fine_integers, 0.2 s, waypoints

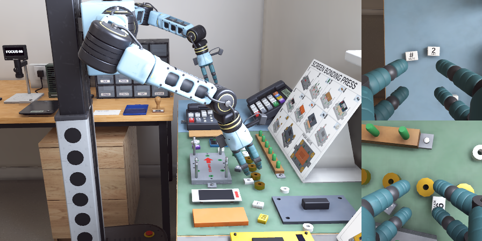R 412 -439 48, 43 13 -89, 4 -99 -12, 25, tips 19 -20 131, 19 20 131, -19 20 131, -19 -20 131. L 458 298 112, 31 -4 -95, -13 -99 0, 30, tips 19 23 131, 19 -23 131, -19 -24 131, -19 23 131. Base. Camera 110 -1344 501, 12 94 -33, 99 -13 -2
41181,-43937,4832,-29396,-206,-6695,2460,1857,-2032,13136,1857,2048,13100,-1857,2027,13149,-1857,-2040,13126,45798,29774,11169,30799,-1938,4858,3031,1858,2325,13121,1857,-2325,13118,-1857,-2362,13098,-1857,2332,13077,0,0,0

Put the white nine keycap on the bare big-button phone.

41521,-45784,3797,-30443,272,-7635,2476,1857,-2039,13133,1857,2070,13127,-1857,2039,13144,-1857,-2057,13121,45920,29757,11102,30797,-1938,4842,3077,1858,2261,13124,1857,-2359,13125,-1857,-2371,13093,-1857,2351,13063,-1,4,1
